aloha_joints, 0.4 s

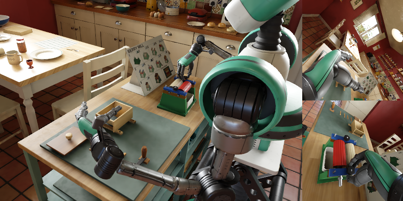R joints 11 50 13 86 83 -94 -69, 422 -434 150, -1 0 -100, 44 90 -1, 28, tips 15 22 124, 24 65 125, 6 64 125, -10 41 66, -21 39 60. L joints -2 0 42 125 86 -77 39, 410 279 322, 31 -95 8, -95 -30 12, 96, tips 15 12 123, 21 -106 124, 4 -106 125, -13 -107 122, -28 -104 102. Torso joints 317. Base. Camera -33 735 738, 42 -74 -52, -85 -52 5
[-0.042, -0.005, 0.726, 2.176, 1.496, -1.341, 0.684, 1.00, 0.015, 0.012, 0.123, 0.021, -0.106, 0.124, 0.004, -0.106, 0.125, -0.013, -0.107, 0.122, -0.028, -0.104, 0.102, 0.189, 0.868, 0.227, 1.510, 1.440, -1.634, -1.208, 0.29, 0.015, 0.022, 0.124, 0.024, 0.065, 0.125, 0.006, 0.064, 0.125, -0.010, 0.041, 0.066, -0.021, 0.039, 0.060, 0.317, 0.000, 0.000, 0.000]

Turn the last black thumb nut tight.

[-0.043, -0.006, 0.725, 2.174, 1.495, -1.341, 0.681, 1.00, 0.015, 0.012, 0.123, 0.021, -0.106, 0.124, 0.004, -0.106, 0.125, -0.013, -0.107, 0.122, -0.028, -0.104, 0.102, -0.090, 0.731, 0.441, 1.856, 1.075, -1.362, -0.482, 0.10, 0.016, 0.029, 0.123, 0.023, 0.061, 0.124, 0.006, 0.061, 0.124, -0.010, 0.041, 0.066, -0.021, 0.039, 0.060, 0.317, 0.000, 0.000, 0.000]
